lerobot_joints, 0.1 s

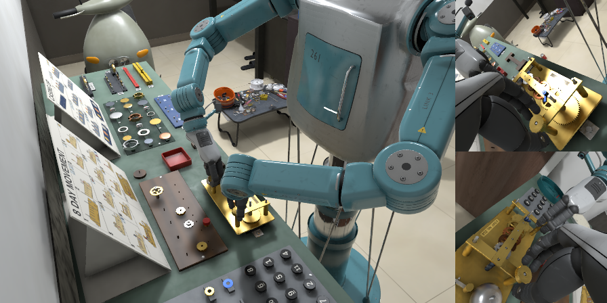R joints 60 34 -84 91 85 -48 -40, 416 -69 82, 0 -2 -100, 5 100 -1, 29, tips 15 25 125, 24 68 125, 7 68 125. L joints 58 31 -78 84 94 -59 -62, 414 76 82, 0 0 -100, 21 98 0, 29, tips 15 -24 124, 23 -68 125, 6 -69 126. Torso joints 432. Base. Camera 692 640 717, -34 -73 -59, -89 45 -4
{"right_j1.pos": 59.5, "right_j2.pos": 34.4, "right_j3.pos": -83.7, "right_j4.pos": 91.1, "right_j5.pos": 84.5, "right_j6.pos": -47.6, "right_j7.pos": -39.7, "right_grip.pos": 30, "right_thumb_x.pos": 15.5, "right_thumb_y.pos": 24.8, "right_thumb_z.pos": 124.7, "right_index_x.pos": 24.3, "right_index_y.pos": 68.3, "right_index_z.pos": 125.2, "right_middle_x.pos": 6.9, "right_middle_y.pos": 68.5, "right_middle_z.pos": 125.0, "left_j1.pos": 57.6, "left_j2.pos": 31.2, "left_j3.pos": -78.1, "left_j4.pos": 83.7, "left_j5.pos": 93.6, "left_j6.pos": -58.8, "left_j7.pos": -61.7, "left_grip.pos": 30, "left_thumb_x.pos": 14.6, "left_thumb_y.pos": -24.4, "left_thumb_z.pos": 124.5, "left_index_x.pos": 23.4, "left_index_y.pos": -68.2, "left_index_z.pos": 125.3, "left_middle_x.pos": 6.5, "left_middle_y.pos": -69.0, "left_middle_z.pos": 125.7, "t1.pos": 431.8, "forward.pos": 0.0, "left.pos": 0.0, "turn_left.pos": 0.0}

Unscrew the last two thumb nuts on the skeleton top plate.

{"right_j1.pos": 54.5, "right_j2.pos": 37.5, "right_j3.pos": -81.4, "right_j4.pos": 100.8, "right_j5.pos": 59.1, "right_j6.pos": -44.3, "right_j7.pos": -2.7, "right_grip.pos": 30, "right_thumb_x.pos": 15.6, "right_thumb_y.pos": 24.5, "right_thumb_z.pos": 124.8, "right_index_x.pos": 24.3, "right_index_y.pos": 68.4, "right_index_z.pos": 125.2, "right_middle_x.pos": 6.9, "right_middle_y.pos": 68.5, "right_middle_z.pos": 124.9, "left_j1.pos": 60.6, "left_j2.pos": 23.8, "left_j3.pos": -78.6, "left_j4.pos": 71.9, "left_j5.pos": 100.2, "left_j6.pos": -72.7, "left_j7.pos": -84.9, "left_grip.pos": 31, "left_thumb_x.pos": 14.8, "left_thumb_y.pos": -24.5, "left_thumb_z.pos": 124.5, "left_index_x.pos": 23.4, "left_index_y.pos": -67.5, "left_index_z.pos": 125.2, "left_middle_x.pos": 6.4, "left_middle_y.pos": -69.8, "left_middle_z.pos": 125.7, "t1.pos": 432.2, "forward.pos": 0.0, "left.pos": 0.0, "turn_left.pos": 0.0}
